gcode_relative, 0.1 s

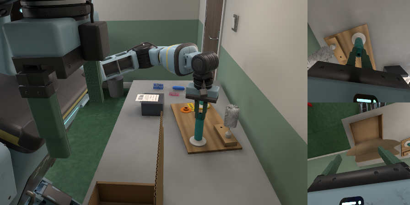R 353 -249 434, 0 0 -100, 0 100 0, 110. L 576 244 141, 0 0 -100, -94 33 0, 16. Base. Camera 470 -476 576, -9 88 -47, 100 9 -2

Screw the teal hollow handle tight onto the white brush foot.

T2 G91 G1 X0.0 Y0.0 Z0.0 A0.0 B0.0 C-12.1 S0.0
